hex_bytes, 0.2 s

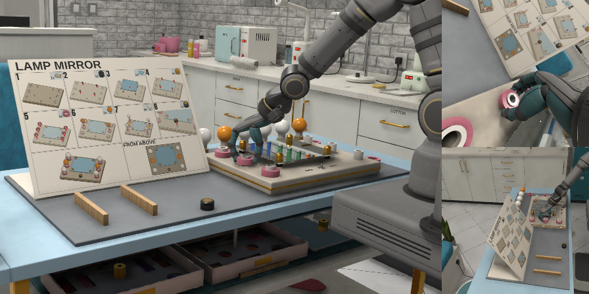R 70 337 1259, 0 100 0, -87 0 49, 33, tips 12 13 104, 20 59 106, 6 58 105. Base. Camera 1234, 1 24 97, 100 -4 0

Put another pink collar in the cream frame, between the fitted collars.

800800800800800800C85800800800800800800800800800800800800
